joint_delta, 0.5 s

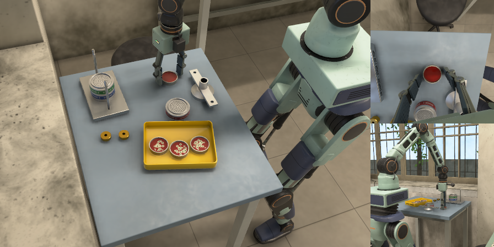R joints 19 41 -7 114 10 26 38, 435 -186 29, 1 0 -100, -95 -31 0, 70. Torso joints 404. Base. Camera 733 699 929, -24 -58 -78, -95 32 5

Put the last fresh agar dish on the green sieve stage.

R499496499501499503501481 B500500500
